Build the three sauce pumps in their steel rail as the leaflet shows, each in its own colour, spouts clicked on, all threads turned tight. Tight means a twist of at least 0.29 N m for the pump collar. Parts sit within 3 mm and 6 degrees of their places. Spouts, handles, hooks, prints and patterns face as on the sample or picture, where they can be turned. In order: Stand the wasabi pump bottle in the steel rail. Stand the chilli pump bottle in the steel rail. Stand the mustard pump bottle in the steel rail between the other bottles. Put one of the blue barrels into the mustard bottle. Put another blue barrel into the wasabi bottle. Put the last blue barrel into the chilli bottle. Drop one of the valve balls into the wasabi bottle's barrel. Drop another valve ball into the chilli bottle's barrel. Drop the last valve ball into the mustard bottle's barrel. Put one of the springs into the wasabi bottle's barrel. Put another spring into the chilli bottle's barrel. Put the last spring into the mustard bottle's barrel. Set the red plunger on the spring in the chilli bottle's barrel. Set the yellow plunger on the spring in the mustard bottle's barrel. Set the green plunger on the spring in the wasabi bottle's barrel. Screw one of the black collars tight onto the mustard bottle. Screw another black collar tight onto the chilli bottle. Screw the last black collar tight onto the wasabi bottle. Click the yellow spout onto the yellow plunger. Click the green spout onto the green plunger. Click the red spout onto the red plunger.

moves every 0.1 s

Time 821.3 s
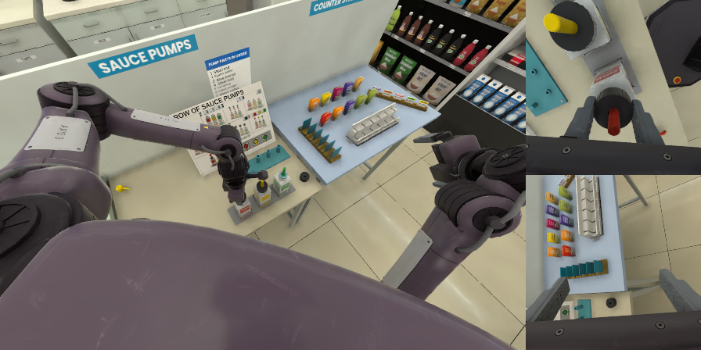C560 R604599320519577561545549425110e559622235 L479666321500600500503500400042e413563319

hold
L500502498
L500504498
hold
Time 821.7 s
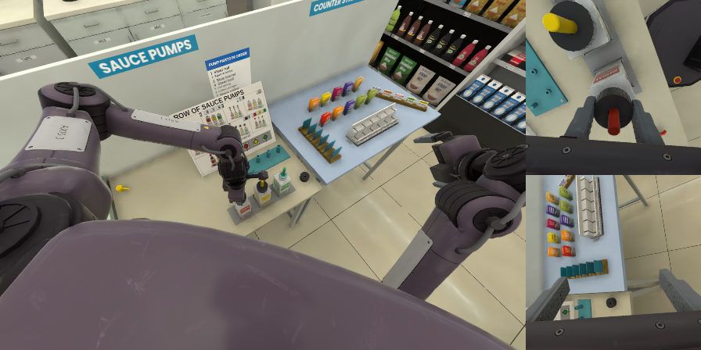C560 R604599320519577562545549425110e559622235 L479666322500600500503500400042e414563319

L500505499
hold
hold
L499502498
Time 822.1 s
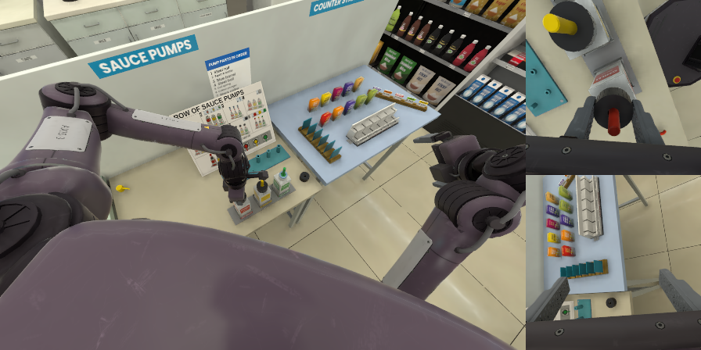C560 R604599320519577562545549425110e559622235 L479666322499600500503500400042e414563319

L499499498
Le501497501
hold
L501501499
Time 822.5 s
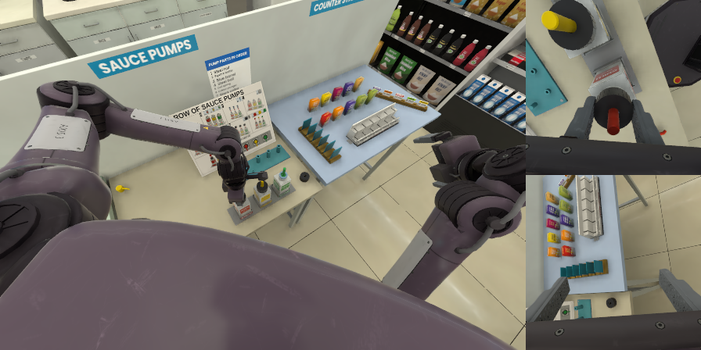C560 R604599320519577561545549425110e559622234 L479666321500600500503500400042e414562319

L501504499
hold
hold
hold
hold
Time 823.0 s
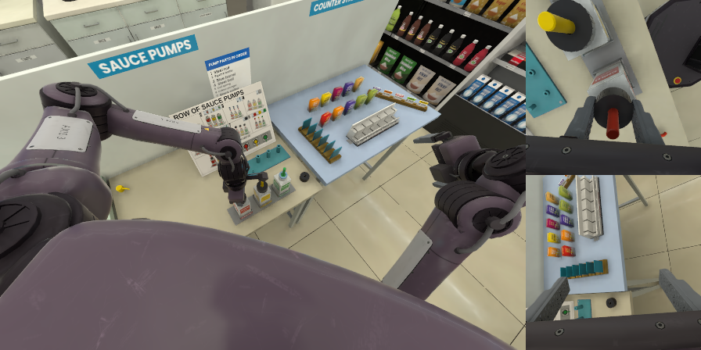C560 R604599320519577561545549425110e559622234 L479667321500600500503500400042e414563319

hold
hold
L499500500
hold
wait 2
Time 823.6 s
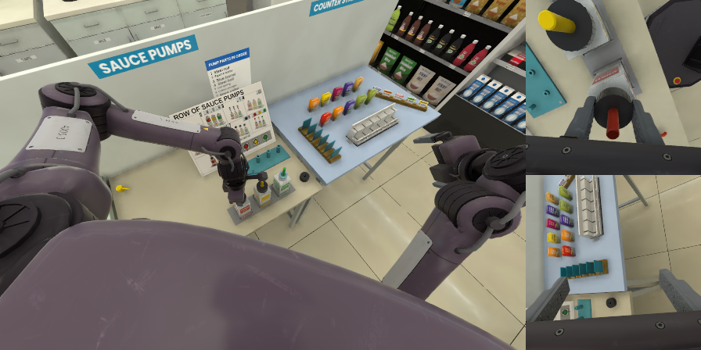C560 R604599320519577561545549425110e559622235 L479667321500600500503500400042e414563319

L499500499500521500500
L499500499500542500500
L500500499501549501500e508492506
L500499499501549501500
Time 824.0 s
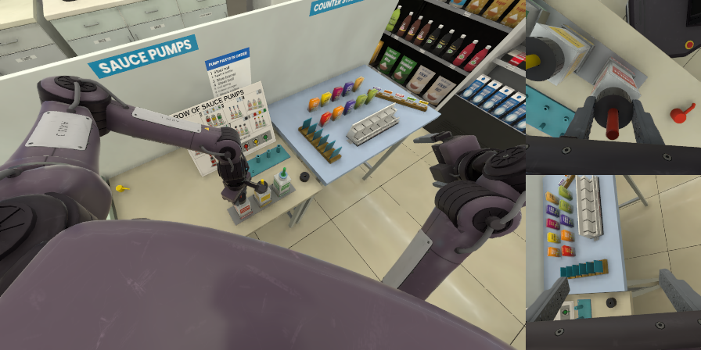C560 R604599320519577561545549425110e559622235 L479667321500600500446500416042e415561320

L500499500501549501500
L500499500501550500500e506491504
L500499499500550500500
L499499499500550500500
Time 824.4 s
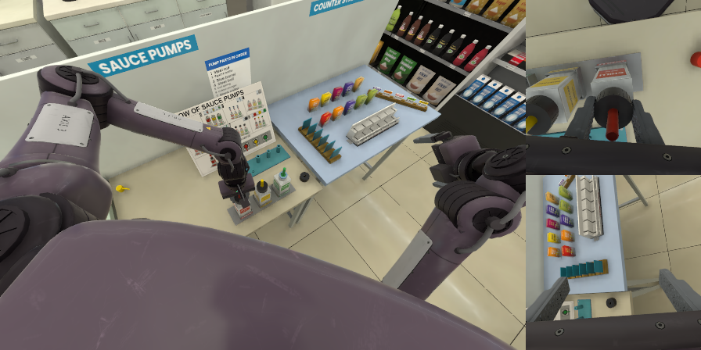C560 R604599320519577561545549425110e559622234 L479667321500600499403500477042e417557322

L499499499501550500500
L500499499501549500500e509489505
L500499500501549501500e508494504
L500499500501550501500
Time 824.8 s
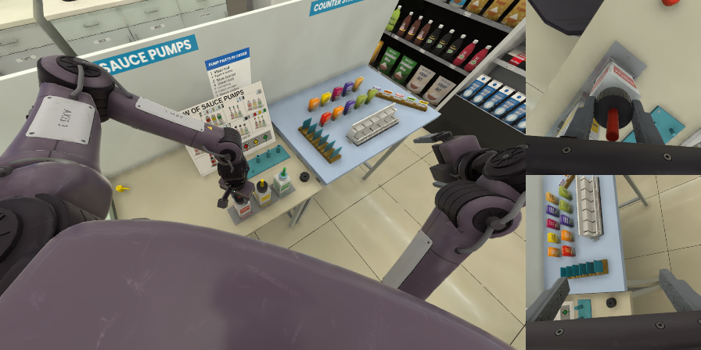C560 R604599320519577561545549425110e559622234 L479667321500600499414500550042e419554323

L499500500501550500500e502498501
L499499500501550500500e498503499
L499499500501549500500
L499500500501549500500e501502500
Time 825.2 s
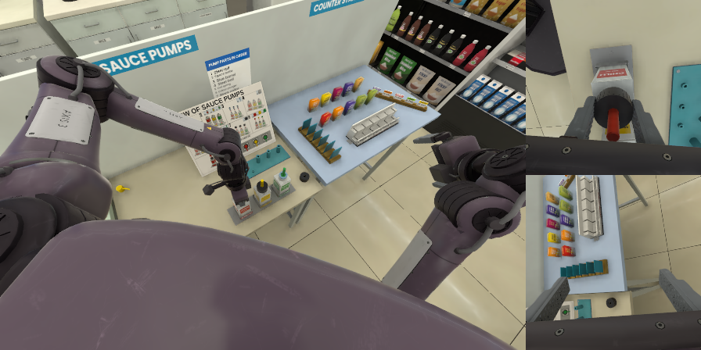C560 R604600320519577561545549425110e559622234 L479668321501600499472501596042e419554323

L500499500501550501500
L500499500501550501500e502502501
L500499500501550500500
L500499500501549500500
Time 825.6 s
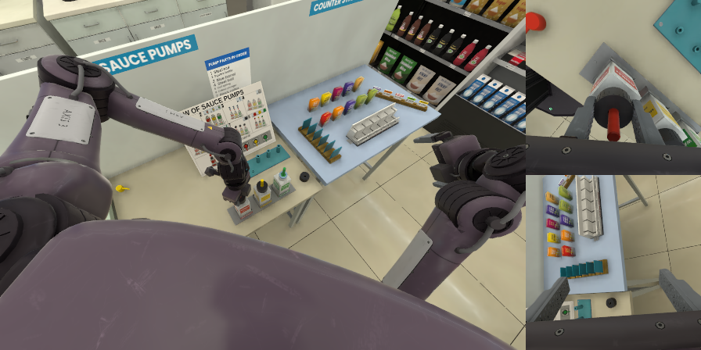C560 R604599320519577561545549425110e559622235 L479667321500600499538501592042e419554323

L500499500501549500500
L500499500501546500500
L500499499501529500500
hold
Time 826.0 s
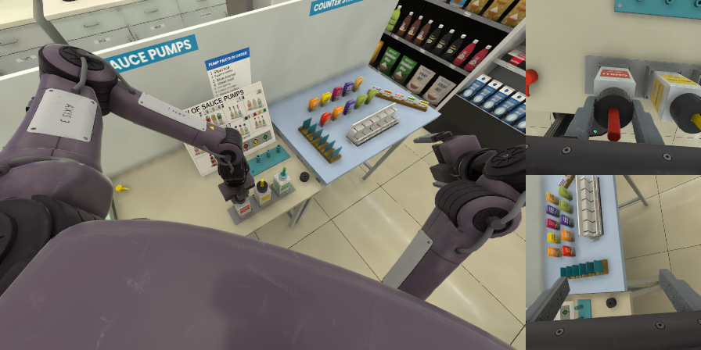C560 R604599320519577561545549425110e559622234 L479667321499600500585501552042e421551324

hold
hold
L500499499500500499511
hold
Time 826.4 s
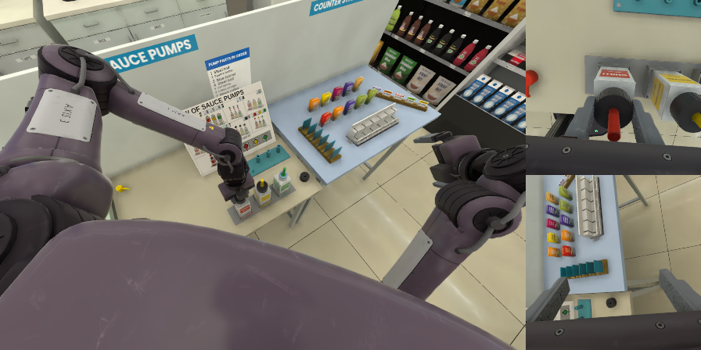C560 R604599320519577561545549425110e559622234 L479667321500600500585500552042e421551324

hold
hold
hold
hold
L500500499500489500500
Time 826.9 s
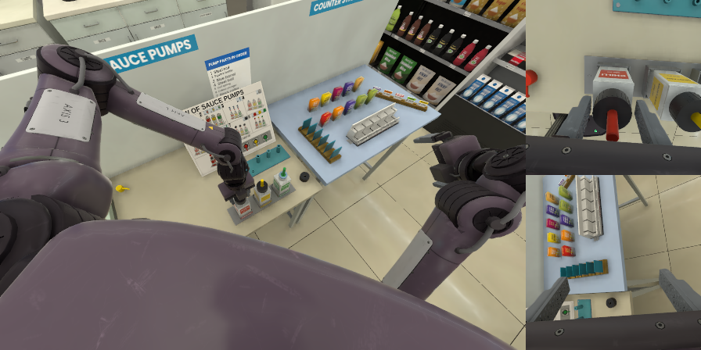C560 R604599320519577561545549425110e559622234 L479667321500600500584500554053e421551324

L500500499500468500500
L499500499500453500500
L500499499500449500500
L500499499500449500500
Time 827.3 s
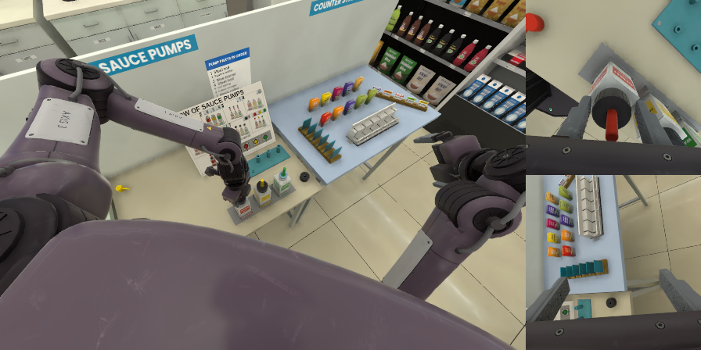C560 R604599320519577561545549425110e559622234 L479667321500600500530500595053e418555322

L500499499500449500500
L500500499500450500500
L500500499500450501500e498506499
L500499499500449500500
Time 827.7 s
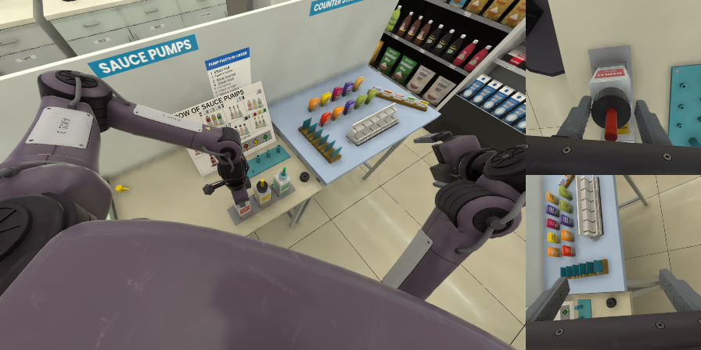C560 R604599320519577561545549425110e559622234 L479667321500600500454500589053e416559321

L501499499500449500500
L500500498500449500500
L499499498500449500500
L499499499500449500500e500505498
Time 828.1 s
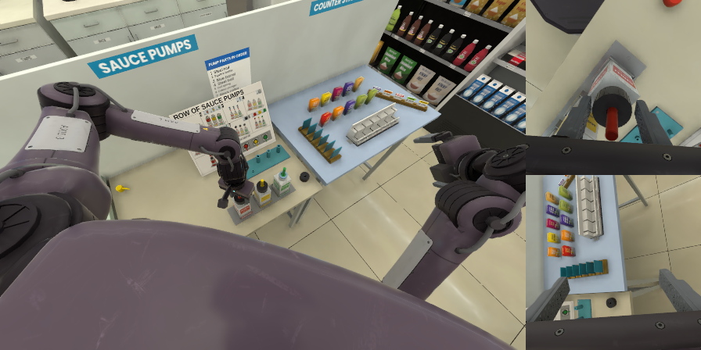C560 R604599320519577561545549425110e559622234 L479667321500600500405500530053e413563319

L500500499500449500500
L501500499500449500500
L500499499500449501500
L500499499500450501500
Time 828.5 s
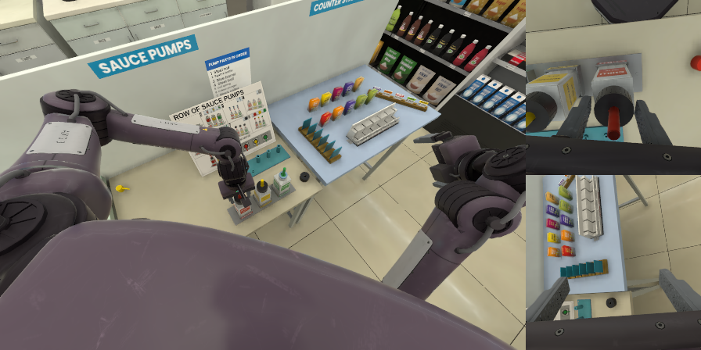C560 R604599320519577561545549425110e559622234 L479667321500600500411500455053e412566318

L500500499500450500500
L500499499501449500500e499505498
L500499499500449500500
L500499499500449500500
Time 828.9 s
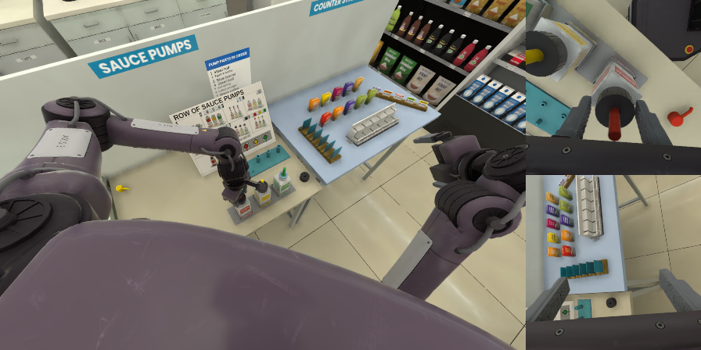C560 R604599320519577561545549425110e559622234 L479667321500600500460500409053e411569316

L500500499500449500500
L500500499500449500500
L500499499500449500500e501504499
L500499499500449500500
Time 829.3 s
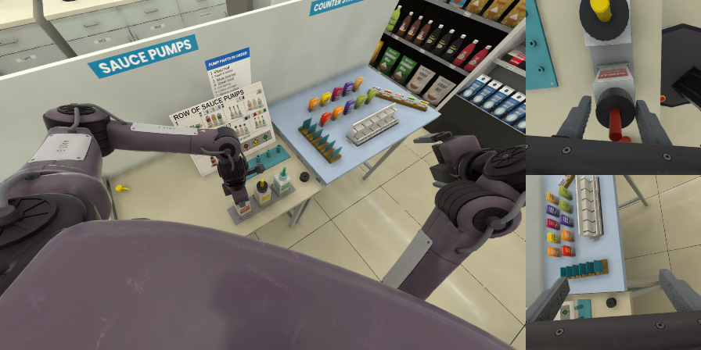C560 R604599320519577561545549425110e559622234 L479667321500600500536500407053e410571314

L501499499500449500500
L500500499500449500500
L500500499500449500500
L500499499500461500500e501503499
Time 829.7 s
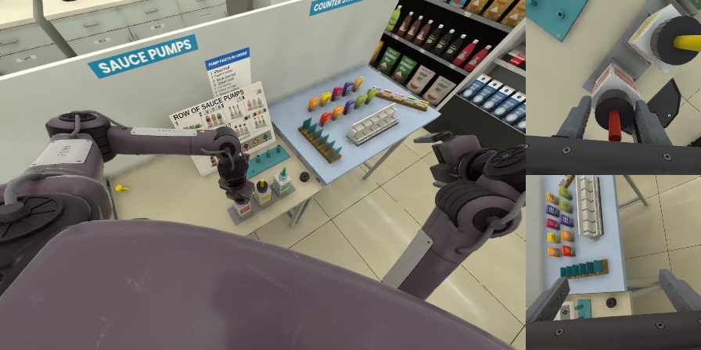C560 R604599320519577561545549425110e559622235 L479667321500600500591500460053e410575313

L500499498500482500500
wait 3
L500499499500500500485
hold
hold
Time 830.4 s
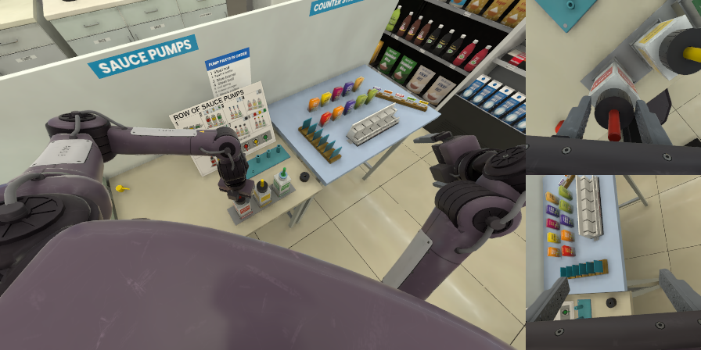C560 R604599320519577561545549425110e559622234 L479667321500600500597500475053e410575313

hold
hold
hold
L500500499501512500500
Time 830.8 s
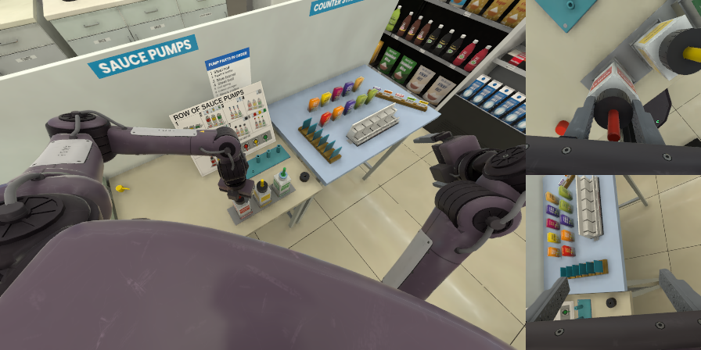C560 R604599320519577561545549425110e559622234 L479667321500600500597500475043e410575313

L500500499501533500494
L500500500500547500500
L500500500500551500500e504493505
L500500499500552500500
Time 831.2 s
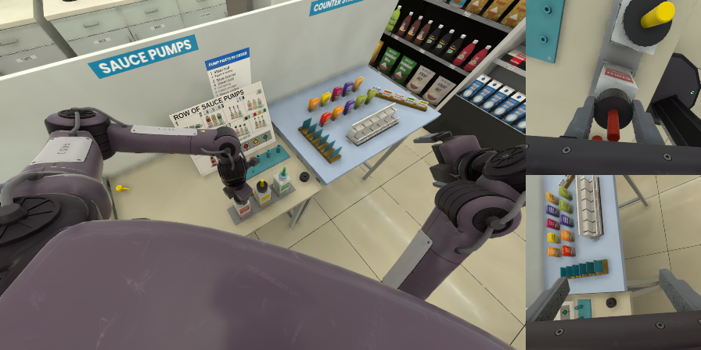C560 R604599320519577562545549425110e559622235 L479668321500600500563499423043e410573314

L500500499501552500500
L500500499501552500500
L499500500501552500500e504492505
L499500500501552500500
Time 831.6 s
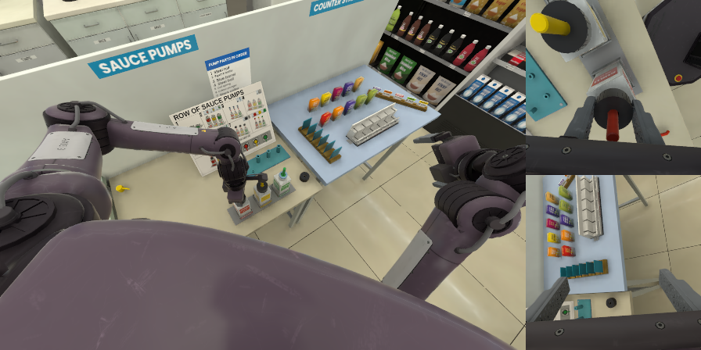C560 R604599320519577561545549425110e559622235 L479668321500600500489500401043e411570316

L500500500501552500500
L500500500501552500500
L500500500501552500500
L499500500501552500500e505492505
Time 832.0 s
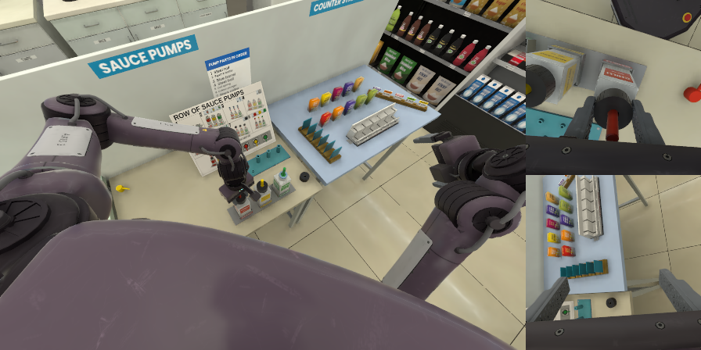C560 R604599320519577561545549425110e559622235 L479668321500600499421500439043e412567317

L499500500501552500500
L500500500501552500500
L500500500501552500500
L500500500501552500500
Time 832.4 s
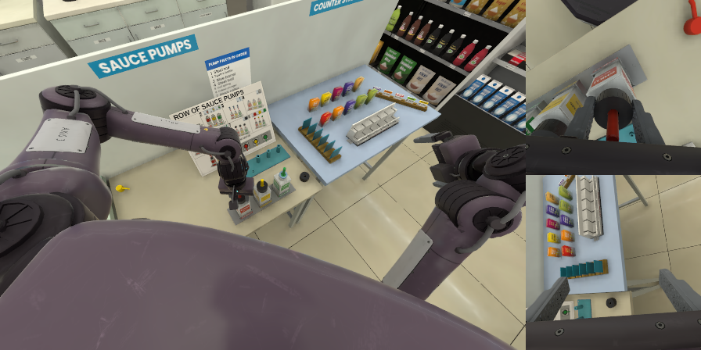C560 R604599320519577561545549425110e559622235 L479668321500600499401500514043e413564319

L500500500501552500500e506491505
L500500500501553500500
L500500500501552500500
L500500500501552500500
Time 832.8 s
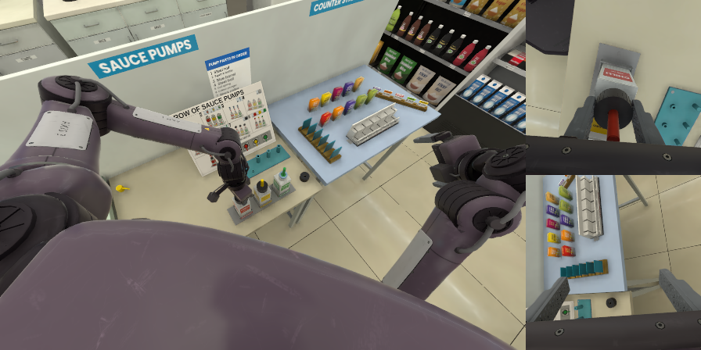C560 R604599320519577561545549425110e559622235 L479668321500600500442501581043e415560320

L500500499501552500500e507490505
L500500499501552500500
L500500500500552500500
L500500500500552500500
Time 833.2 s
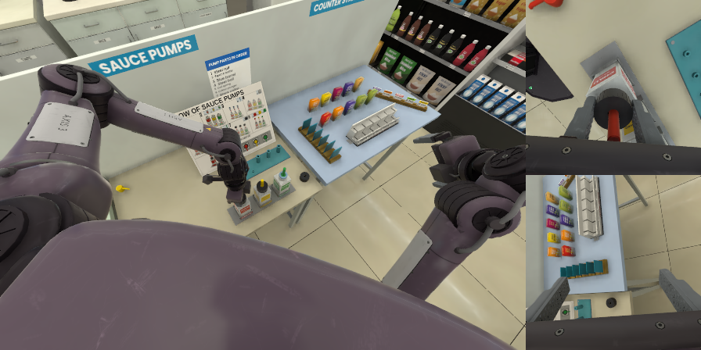C560 R604599320519577561545549425110e559622234 L479668321500600499517500598043e417556322

L500500499501552500500
L500500499501552500500e510489505
L500500499500552500500
L500500499501540501500
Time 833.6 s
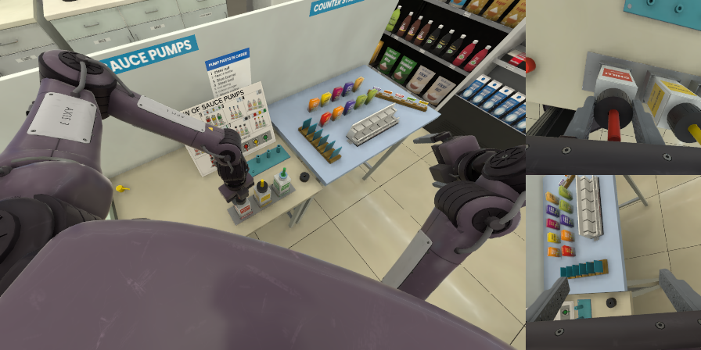C560 R604600320519577561545549425110e559622234 L479668321500600499583500556043e421552324

L500500499501519500500
hold
hold
L500500499500500500511
hold
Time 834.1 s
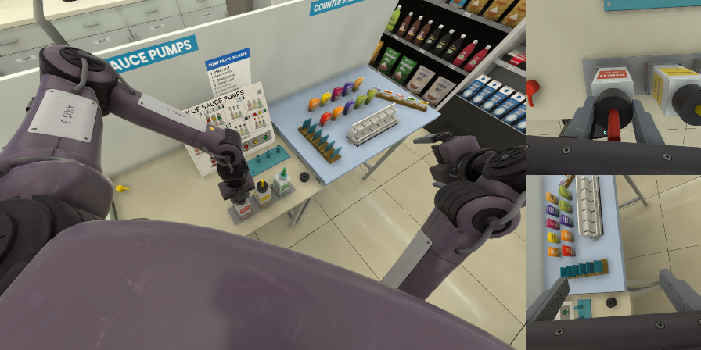C560 R604600320519577561545549425110e559622234 L479668321500600500591500541043e421551324

hold
hold
hold
hold
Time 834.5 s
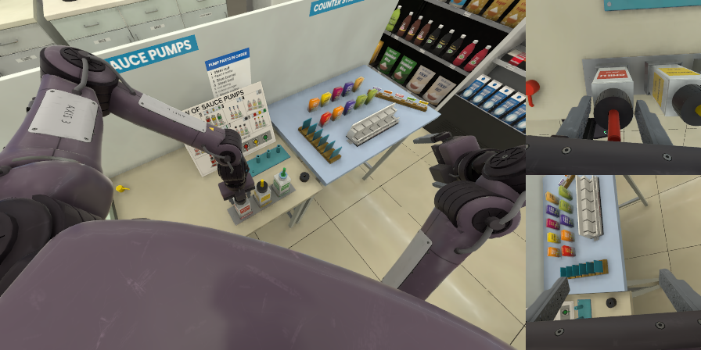C560 R604600320519577561545549425110e559622234 L479669321500600500591500541054e421551324

L500499499501496500500
L500499499500477500500
L500499499500457500500
L499499499500449500500
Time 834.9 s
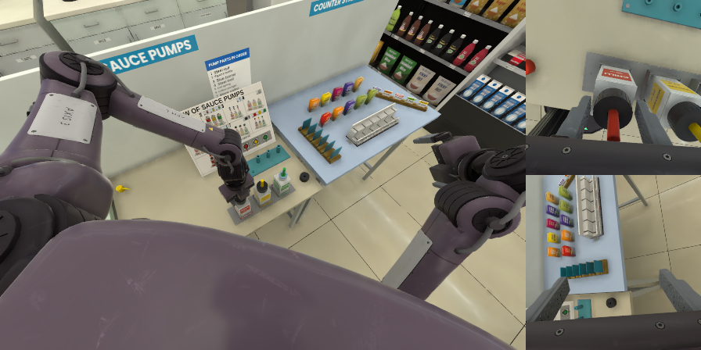C560 R604600320519577561545549425110e559622234 L479668321500600500572500570054e420554323

L500500499500447500500e497508498
L500500499500446500500
L500499499500447500500
L500499499500447500500
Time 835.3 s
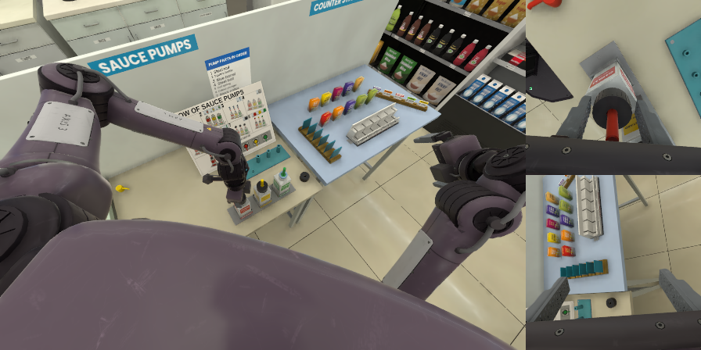C560 R604599320519577561545549425110e559622234 L479668321500600500508500600054e417557322

L500499499500447500500
L500499499500447500500
L500500499500447500500
L500500499500447500500e499506498
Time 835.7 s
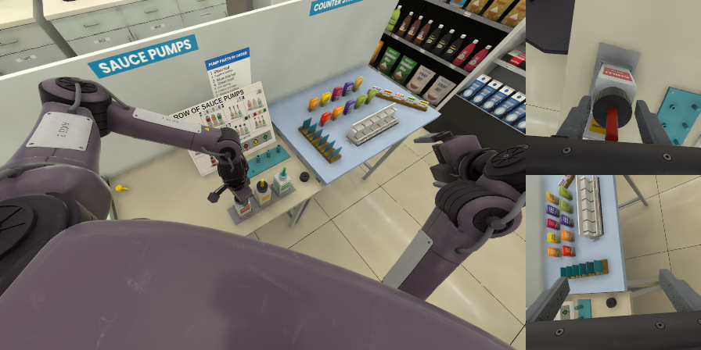C560 R604599320519577561545549425110e559622235 L479668321500600500426500567054e414562320

L500499499500447501500
L500499499500446501500
L500500499500446500500
L500500499501447500500
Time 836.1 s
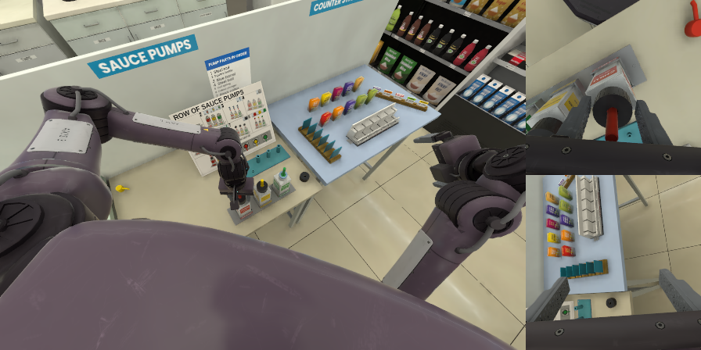C560 R604599320519577561545549425110e559622234 L479668321500600499400500501054e413565318

L500499499501447500500e499505498
L500499498500447500500
L501499499500447500500
L500500499500447500500
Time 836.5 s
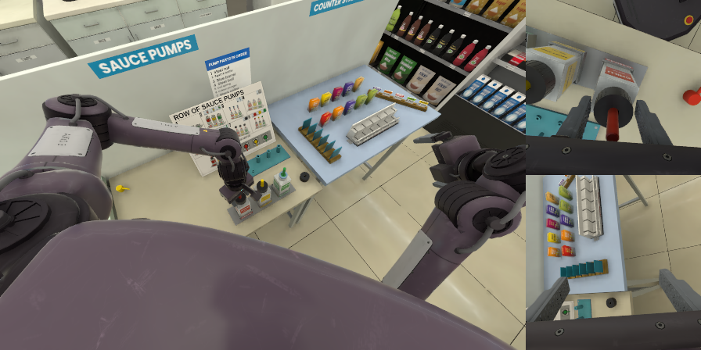C560 R604599320519577561545549425110e559622234 L479668321500600500438500422054e412568317

L500500499500447500500
L500499499500447500500e499505498
L500499499500446500500
L500499499500446500500
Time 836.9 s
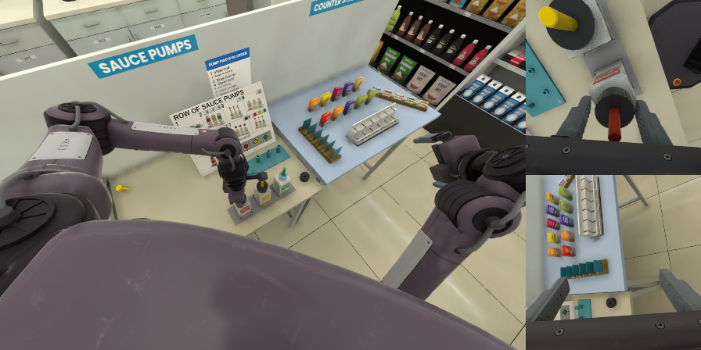C560 R604599320519577561545549425110e559622234 L479668321500600500505500400054e411571315

L500500499500447500500
L500500499500447500500e500505498
L500499498500451500500
L500499499500470500500
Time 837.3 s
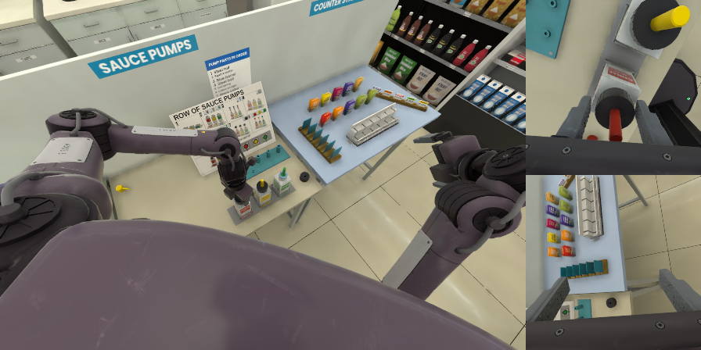C560 R604599320519577561545549425110e559622234 L479668321500600500581500442054e410574313

L500499499500490500500
hold
L501500499500500500500
hold
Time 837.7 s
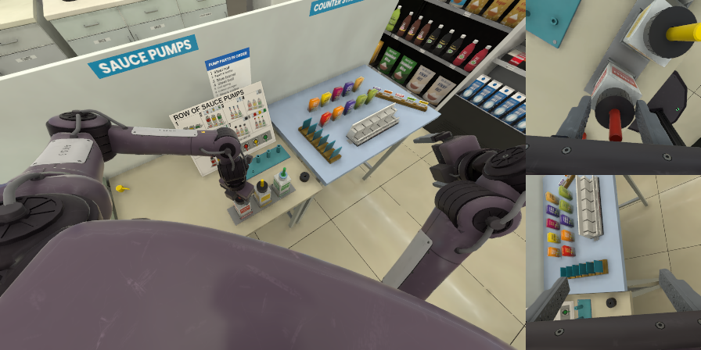C560 R604599320519577561545549425110e559622234 L479668321500600500586500450054e410574313

L500499498500500500484
L500499497
L500499497500504500500
L500500498500522500500
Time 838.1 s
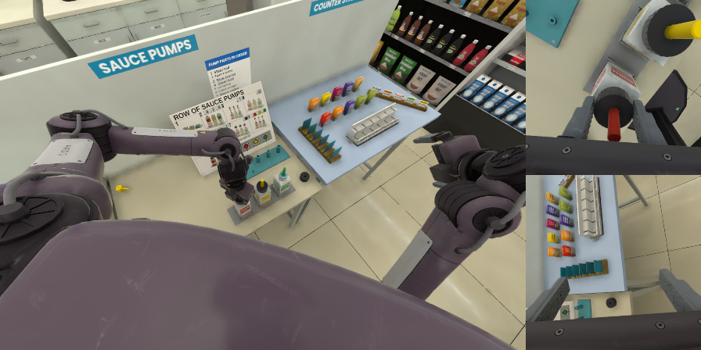C560 R604599320519577561545549425110e559622234 L479668321500600500586500449045e410574313

L500500499501542500500
L501500499501551500500e503493505
L501500499500552500494
L500500499500552500500
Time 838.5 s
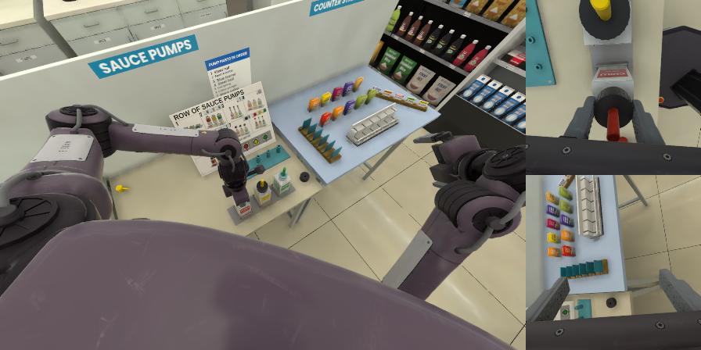C560 R604599320519577561545549425110e559622235 L479668321500600500530500405043e411572315

L500500499500552500500
L501500499500552500500e504493505
L501500499500552500500
L500500498500552500500
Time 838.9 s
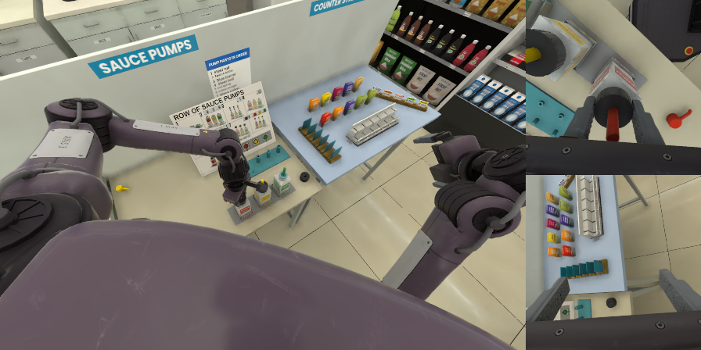C560 R604599320519577561545549425110e559622234 L479668321500600500453500412043e412569316

L500500498500552500500
L500500499500552500500e504492505
L500500499500552500500
L500500498500552500500
